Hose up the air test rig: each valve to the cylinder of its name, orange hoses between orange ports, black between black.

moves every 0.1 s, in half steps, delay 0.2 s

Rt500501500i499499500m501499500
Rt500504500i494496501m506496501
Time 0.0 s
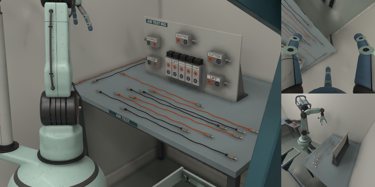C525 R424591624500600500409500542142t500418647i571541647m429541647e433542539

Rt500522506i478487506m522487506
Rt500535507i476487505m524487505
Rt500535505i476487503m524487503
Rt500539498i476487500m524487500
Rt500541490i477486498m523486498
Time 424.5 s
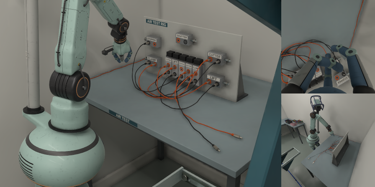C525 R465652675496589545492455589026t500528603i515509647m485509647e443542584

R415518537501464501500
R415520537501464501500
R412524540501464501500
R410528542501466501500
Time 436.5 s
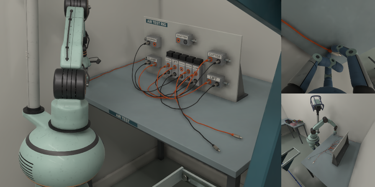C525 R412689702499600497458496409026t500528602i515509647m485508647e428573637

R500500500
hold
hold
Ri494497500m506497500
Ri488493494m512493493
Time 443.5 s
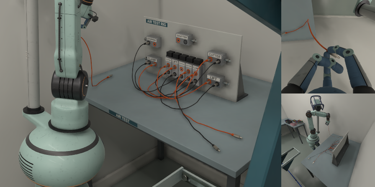C525 R423608652461592506410464476014t500527600i508502643m491501643e436539562

R545518499498536493500
R545516499497536494500
R545516499498536496500
R544518500498536496500
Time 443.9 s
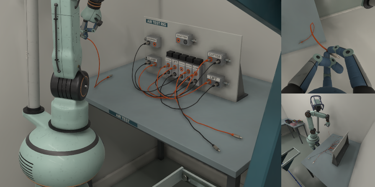C525 R434612652468594514406467503014t500527599i508502643m491501643e434539560

R544518500496536496500
R542516502496534496500
R542516502496536496500
R541516500496536496500
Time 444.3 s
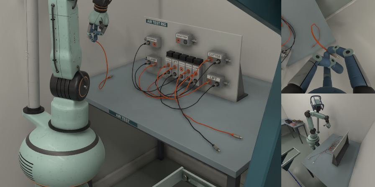C525 R444616652475595520409470529014t500527599i508502643m491501643e433539559

R541516500496534496500
R540514502497534497500
R541514503497536497500
R541514503496536496500
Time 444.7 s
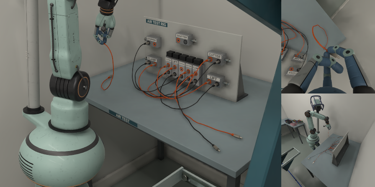C525 R453619653483596523420473554014t500527600i508502643m491501643e432539561

R540516502494536497500
R541516503496536499500
R541516503496534499500
R540514505496534499500
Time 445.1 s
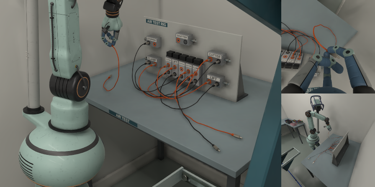C525 R462623653491597523438476574014t500527599i508502643m491501643e433539564

R540516505496536499500
R541516503496536499500
R540516505496536499500
R543516505496536499500
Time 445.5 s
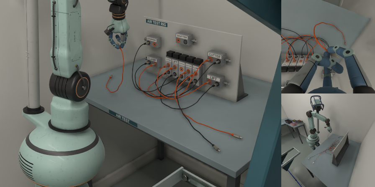C525 R471626654497598521459479589014t500527600i508502643m491501643e435539569

R543516508496534502500
R543518508496534502500
R544518506494536500500
R544518506496536502500
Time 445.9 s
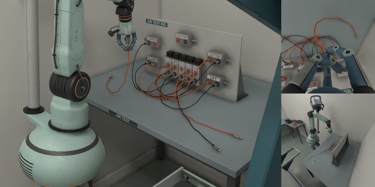C525 R481630656502598518486483597014t500527599i508502643m491501643e439540575

R545520507497536500500
R545522507496534502500
R548522510497536503500
R548522510497536503500
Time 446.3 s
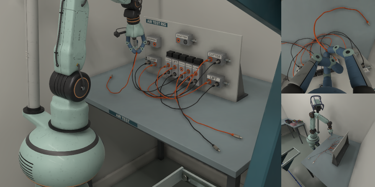C525 R491634657505599513513486598014t500527599i508502643m491501643e444542583

R550524509496534502500
R553526512496534502500
R555528514499536501500
R558532514500536503500
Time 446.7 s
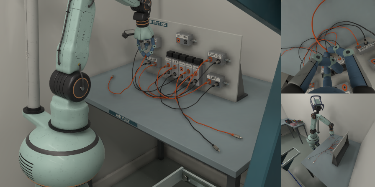C525 R502640659506599509539490591014t500527600i508502643m491501643e451546591

R560536516499534504500
R563540518497532503500
R566548521499520501500
R566552521500506500500
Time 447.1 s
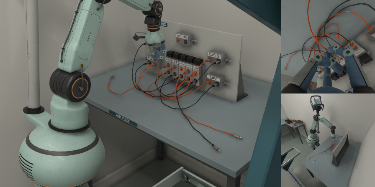C525 R515647663504600506563493578014t500527599i508502643m491501643e462553600

R556552520501502499500
R546548519
R534542519
R526534516
